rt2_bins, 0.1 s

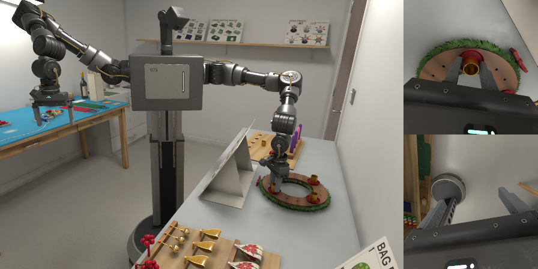R 344 -452 314, 0 0 -100, 0 -100 0, 110. L 498 445 54, 0 0 -100, -100 -6 0, 37. Base. Camera 1397 -43 645, -92 16 -35, 16 99 3

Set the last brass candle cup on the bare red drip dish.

0 128 128 128 128 128 128 0 128 128 128 128 128 168 169 128 128 128
